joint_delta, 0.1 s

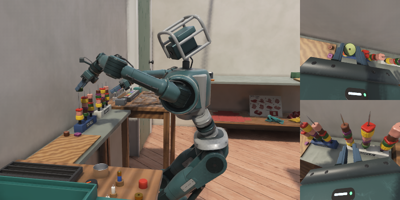R joints 102 80 -99 120 -111 35 28, 528 -281 950, 79 35 -50, 41 -91 -1, 16. L joints 118 23 -101 89 -105 73 70, 600 67 1028, 68 0 -73, 0 -100 0, 35. Torso joints 259. Base. Camera -26 1418 1264, 17 -96 -21, -99 -17 0

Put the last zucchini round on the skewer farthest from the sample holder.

L493495498485495493493498 B500500500
